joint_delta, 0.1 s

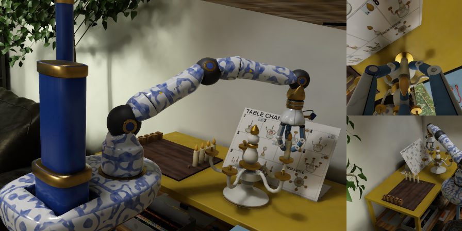R joints 21 55 -40 50 32 83 99, 543 -370 201, 0 -1 -100, -87 -50 0, 21, tips 0 -20 146, 17 10 146, -15 9 147. Torso joints 508. Base. Camera -631 -772 582, 75 62 -25, 65 -76 7

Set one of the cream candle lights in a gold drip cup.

R500500500500500500500512t500495500i505503500m493504500 B500500500
